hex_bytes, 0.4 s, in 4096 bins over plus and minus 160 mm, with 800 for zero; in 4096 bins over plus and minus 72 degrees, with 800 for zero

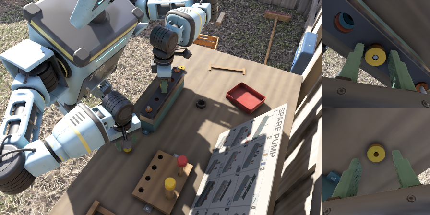R -130 739 444, 0 100 0, -86 0 -50, 48. L 5 657 655, 0 100 0, 2 0 -100, 38. Base. Camera 784, -1 77 64, 100 1 0

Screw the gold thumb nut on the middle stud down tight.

8008008008008008009087F57FD7FE7FB7FC2A3A81800800800
